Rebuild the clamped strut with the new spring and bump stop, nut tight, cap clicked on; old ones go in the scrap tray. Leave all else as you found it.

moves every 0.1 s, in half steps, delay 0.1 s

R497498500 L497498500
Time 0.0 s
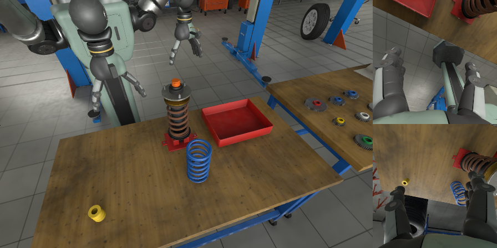C546 R446584361500600501581499559126t500425645i523574647m500574647r477574647e371501379 L498588443500600499420500440126t500576645i523426647m500426647r477426647e506503518

R497494500 L497494500
R497484500e503488500 L497484500e501486496
R496470502e504472498 L497470500e501470496
R496456502e503460500 L496456502e500458497
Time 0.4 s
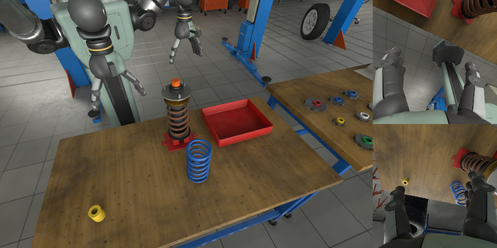C546 R446581361500600501581499559126t500425645i523574647m500574647r477574647e371498379 L498584443500600499420500440126t500576645i523426647m500426647r477426647e506500518

R496448502e505456504 L498446503e497454498
R497448500e505456504 L497446500e497454498
R499454502e504460501 L497454500e499456494
R499460502e506462499 L497460500e501458496
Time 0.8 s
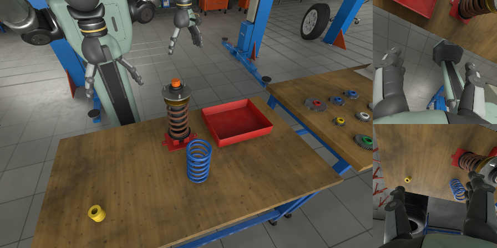C546 R445570361500600501581499559126t500425645i523574647m500574647r477574647e371488380 L498574443500600499420500441126t500576645i523426647m500426647r477426647e505490518

R497460500e504462498 L497460500e501460496
R497460500e503462500 L497460500e501460496
R496458502e503462500 L496458502e501460496
R496458502e503462500 L498458503e501460496
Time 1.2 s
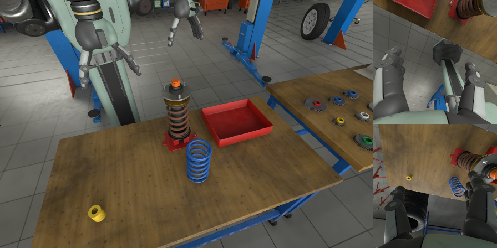C546 R446561361500600501581499559126t500425645i523574647m500574647r477574647e371480380 L498565443500600500420500440126t500576645i523426647m500426647r477426647e505481518

R497460500e504462498 L499458502e501460496
R497462500e504462498 L497460500e502460494
R497468500e504464495 L497468500e505462494
R497480500e504476495 L497480500e505474494
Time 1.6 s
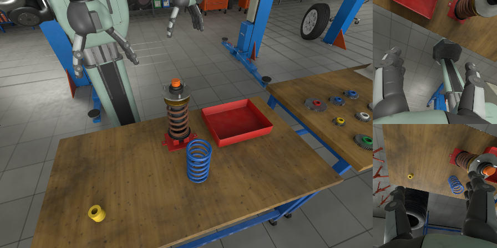C546 R445553361500600501580499559126t500425645i523574647m500574647r477574647e371471379 L498557443500600499420500440126t500576645i523426647m500426647r477426647e506473518

hold
hold
hold
hold
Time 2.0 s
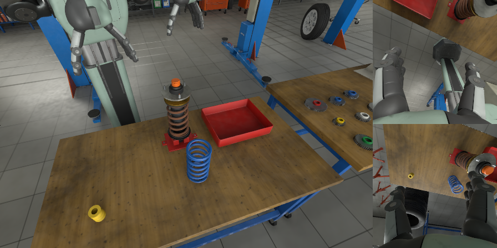C546 R446553361500600501581499559126t500425645i523574647m500574647r477574647e371470379 L498556443500600500420500440126t500576645i523426647m500426647r477426647e506472518

hold
L496498502 B501502499
B504509493
R499498502 B508520486
B513532478
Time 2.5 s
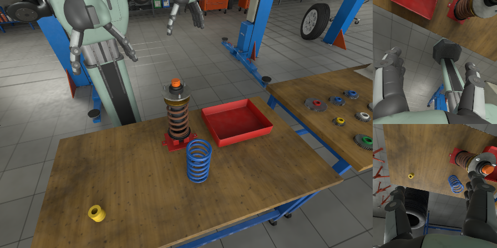C546 R446552360501600501582499558126t500425645i523574647m500574647r477574647e373470380 L500556442501600500418500442126t500576645i523426647m500426647r477426647e511472516

B517542471
B521550465
B524555461
B526559458
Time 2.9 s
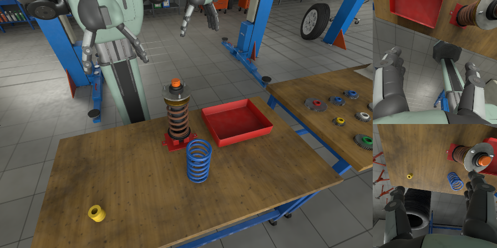C546 R456552360500600501587499549126t500425645i523574647m500574647r477574647e385470387 L518556436500600499413500450126t500576645i523426647m500426647r477426647e534472509

B527560457
B526559458
B524555461
B522552463
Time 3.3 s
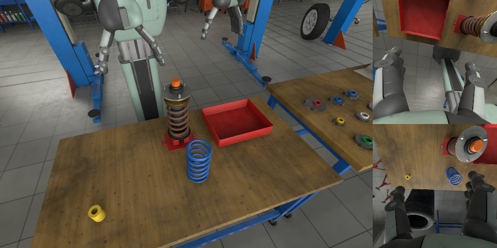C546 R466553358500600501592500539126t500425645i523574647m500574647r477574647e396470391 L536556426500600500408500460126t500576645i523426647m500426647r477426647e557472499

B519544468
B515535475
B510525483
B505514490
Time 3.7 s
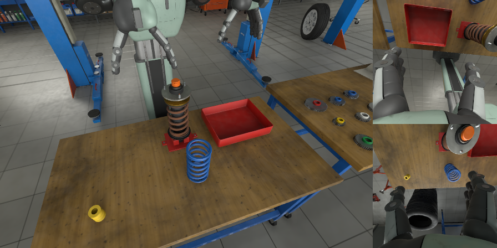C546 R474553355500600501595500531126t500425645i523574647m500574647r477574647e407470395 L550556417500600500405500469126t500576645i523426647m500426647r477426647e578471486

hold
hold
hold
hold
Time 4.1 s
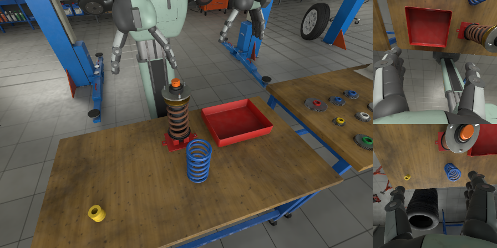C546 R473552355501600501595499530126t500425645i523574647m500574647r477574647e408470396 L549556416500600499405500470126t500576645i523426647m500426647r477426647e581471484

hold
hold
hold
hold
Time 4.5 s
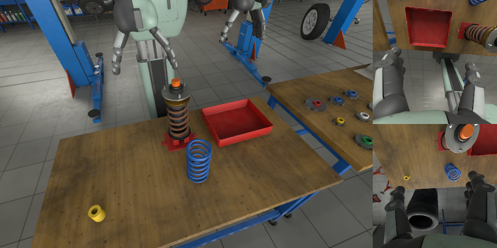C546 R474553355500600501595500530126t500425645i523574647m500574647r477574647e409470396 L551556416500600500405500470126t500576645i523426647m500426647r477426647e582472484

hold
hold
hold
L502498501
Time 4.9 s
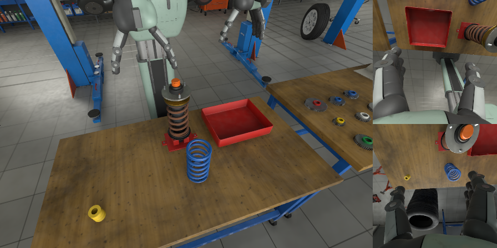C546 R473552355500600501595499530126t500425645i523574647m500574647r477574647e409470396 L550556416500600499405500470126t500576645i523426647m500426647r477426647e582472484

L505498504500498500500
L509494505498496499500
L513492507496494501500
L516492508496494501500e502500518
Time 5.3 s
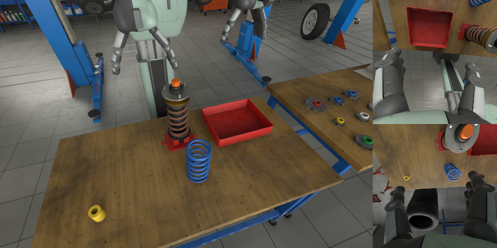C546 R474553355500600501595499530126t500425645i523574647m500574647r477574647e409470396 L552556416500600499405500468126t500576645i523426647m500426647r477426647e582472485

L522492510497494501500e501498522
L526490511497492501500e504502525
L529490513495490502500e506506530
L533490514493488502500e507508534
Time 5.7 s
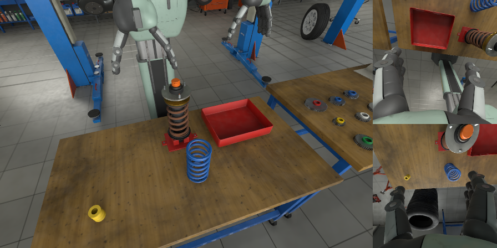C546 R473552355500600501595499530126t500425645i523574647m500574647r477574647e409470396 L558554418498600495408497462126t500576645i523426647m500426647r477426647e584473493

L534490517493488502500e508510537
L534492518494488504500e507512539
L535492521494488504500e509514541
L537494522492488506500e512520545
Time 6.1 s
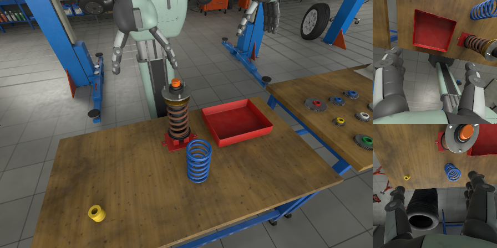C546 R474552355500600501595499530126t500425645i523574647m500574647r477574647e409470396 L566552422496599490412492454126t500576645i523426647m500426647r477426647e586476503

L536496524492488506500e514526545
L534500525493486508500e512530545
L530504523492488510500e512532543
L526508522492490512500e514538543
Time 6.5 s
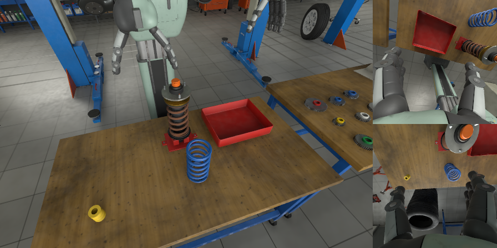C546 R474552355500600501595499530126t500425645i523574647m500574647r477574647e409470396 L573552426491598484417484447126t500576645i523426647m500426647r477426647e588481511

L522512521492490512500e514542539
L517516519492492512500e515548535
L511518517491494514500e515550531
L506522513493496514500
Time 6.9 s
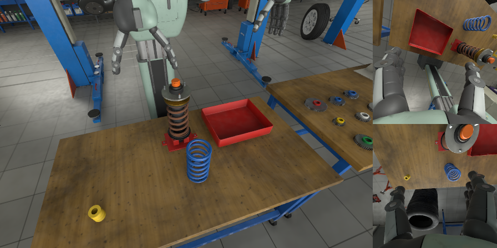C546 R474552355500600501595499530126t500425645i523574647m500574647r477574647e409470396 L579556430482595476423471443126t500576645i523426647m500426647r477426647e592494522

L502524507493498514500
L493526502492500516500
L486528497492502516500e519562507
L481528493493506514500e520562499
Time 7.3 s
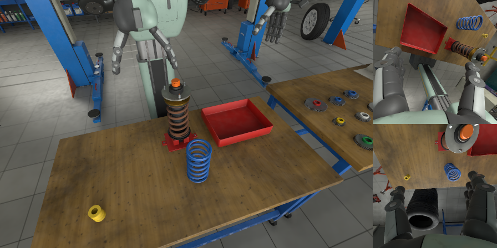C546 R474552355500600501595499530126t500425645i523574647m500574647r477574647e409470396 L578561430472591471427460445126t500576645i523426647m500426647r477426647e595504525

L475528487493508514500e520564486
L466528482493510514500e519562477
L461524478493514513500e520558469
L458522476494516511500e519554460
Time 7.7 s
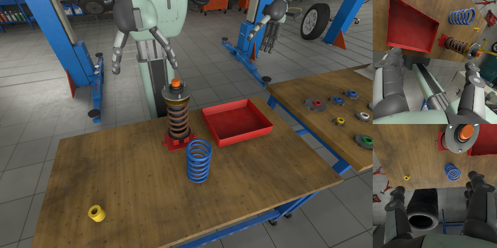C546 R474552355500600501595499530126t500425645i523574647m500574647r477574647e409470396 L572568426458585468428448454126t500576645i523426647m500426647r477426647e600520522

L454520473495516509500e518546455
L451516472495518507500
L448514473497522503500
Re503502499 L448512473497522501500e512526436
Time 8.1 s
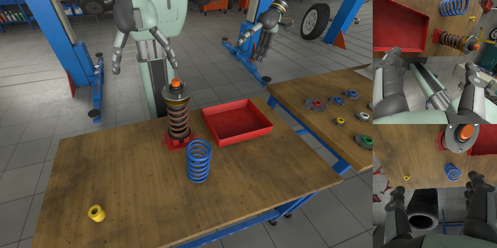C546 R474552355500600501595499530126t500425645i523574647m500574647r477574647e409470396 L563572420450582471426443464126t500576645i523426647m500426647r477426647e602527515

L448508473498522499500e512516436
L452504474497524497500e510504438
L453504477498524495500e504498436
L456502480498522493500e503488439
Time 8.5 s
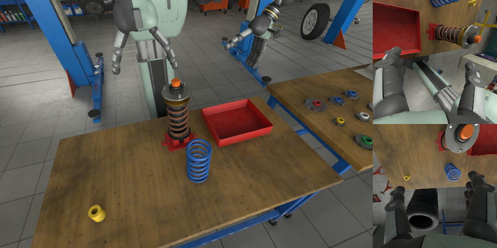C546 R474552355500600501595499530126t500425645i523574647m500574647r477574647e409470396 L553574414447582479421443478126t500576645i523426647m500426647r477426647e605530502

Re506504500 L459502483500522489500e500480436
L467500486500522487500e500478441
L474498489501520485500e493470442
L478498490502518484500e492460446
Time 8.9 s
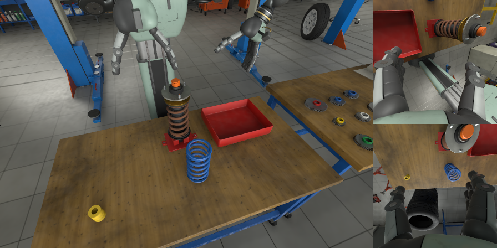C546 R473552355500600501595499530126t500425645i523574647m500574647r477574647e409470396 L545575411451586488414450492126t500576645i523426647m500426647r477426647e605527489

L484498492500518483500e488458451
L490496492500516481500e488458455
L498496495500514481500e486458461
L501494496502512482500e484452467
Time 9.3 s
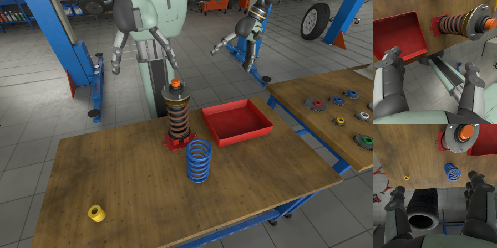C546 R474552355500600501595499530126t500425645i523574647m500574647r477574647e409470396 L543575409462592494408462503126t500576645i523426647m500426647r477426647e603518480

L505494498503512480500e485450471
L509492499501510479500e482452474
L513490500500508481500e482456479
L515490499500506481500e483456483
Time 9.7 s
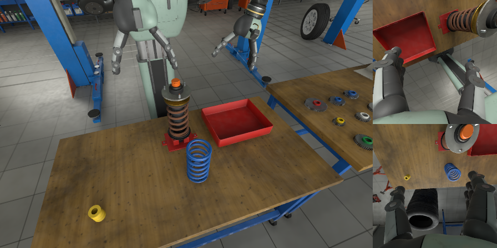C546 R474552355500600501595499530126t500425645i523574647m500574647r477574647e409470396 L546574408477597498403477511126t500576645i523426647m500426647r477426647e599505473

L517488500500504481500e482458485
L516488502502504484500e481462487
L516488502501504485500e481464489
L516488502501502485500e484468492
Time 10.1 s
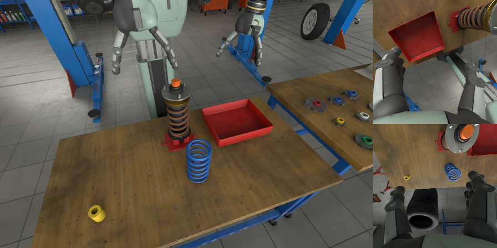C546 R474552355500600501595499530126t500425645i523574647m500574647r477574647e409470396 L551572408489599499402489514126t500576645i523426647m500426647r477426647e595497471

L516488504500502487500e486474493
L514490503500502489500e487476495
L512490502501500492500e487478495
L508492503501500492500e489482494
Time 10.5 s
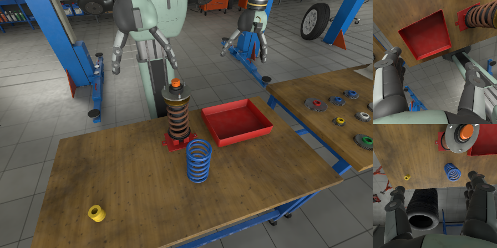C546 R474552355500600501595499530126t500425645i523574647m500574647r477574647e409470396 L554570408496600500401496515126t500576645i523426647m500426647r477426647e593493471

L506494502500500494500e491488495
L504494501
L501496503501500498500
hold
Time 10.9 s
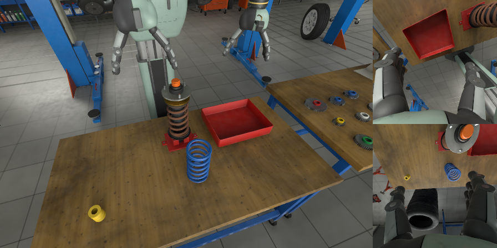C546 R474552355500600501595499530126t500425645i523574647m500574647r477574647e409470396 L556569408500600500401500515126t500576645i523426647m500426647r477426647e592490471

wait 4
L495498502
L494496504
L495496502
hold
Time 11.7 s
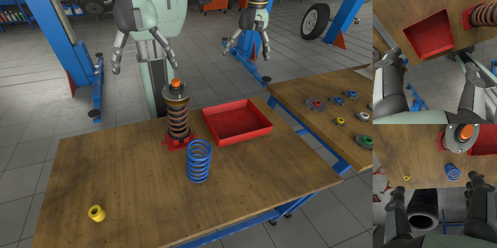C546 R474552355500600501595499530126t500425645i523574647m500574647r477574647e409470396 L556569408500600500401500515126t500576645i523426647m500426647r477426647e591490471

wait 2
Ri500505498r500505498
Ri500514493r500514493
Ri500523487r500523487
hold
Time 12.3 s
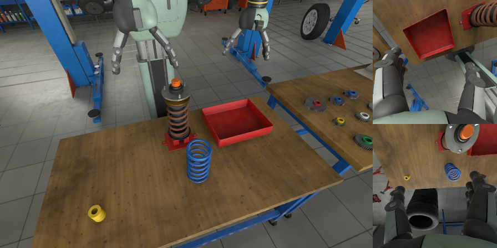C546 R474552355500600501595499530126t500425645i523579645m500574647r477579645e409470396 L555568408500600500401500515126t500576645i523426647m500426647r477426647e591490471

Ri500513491r500513491
Ri500509493r500509493
hold
hold
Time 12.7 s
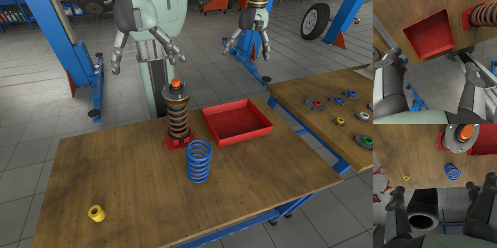C546 R474552355500600501595499530126t500424645i523601631m500574647r477601631e409470396 L555568408500600500401500515126t500576645i523426647m500426647r477426647e591490471

hold
Li500495498r500495498
Li500487494r500487494
Li500477487r500477487
hold
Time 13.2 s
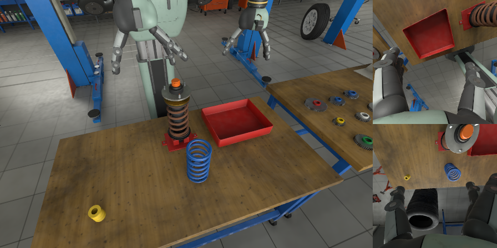C546 R474552355500600501595499530126t500424645i523603629m500574647r477603629e409470396 L555568408500600500401500515126t500576645i523421645m500426647r477421645e591490471

Li500485489r500485489
Li500492493r500492493
hold
hold
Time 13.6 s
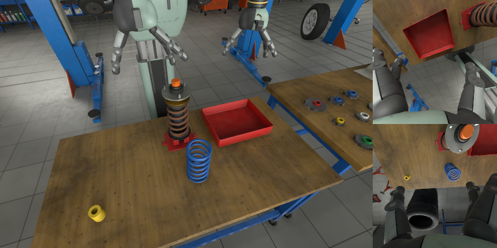C546 R474552355500600501595499530126t500424645i523603629m500574647r477603629e409470396 L555568408500600500401500515126t500576645i523400631m500426647r477400631e591490471

R505500517t500502500m500499500
R516502533t500505500m500495500
R531506562t500508500m500492500
R543510588t500510500m500490500
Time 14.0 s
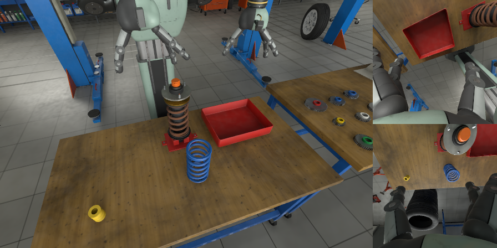C546 R476553360500600501595499530124t500428645i523603629m500570647r477603629e410470396 L555568408500600500401500515126t500576645i523398629m500426647r477398629e591490471

R552520604t500510500m500490500
R557534608t500509500m500490500e536506496
R547556589500500500500t500507499m500490499
R533570567t500506499m500489499 L497500501
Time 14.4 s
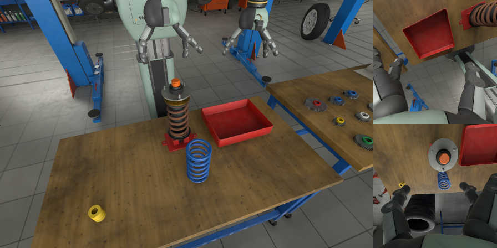C546 R488559381500600500595500530100t500439646i523603629m500557647r477603629e416471395 L555568408500600500401500515126t500576645i523398629m500426647r477398629e591489471

R517564536t500506500m500489500
R502542511t500507500m500489500
R495520502t500508500m500494500
R495504502t500509500m500495500
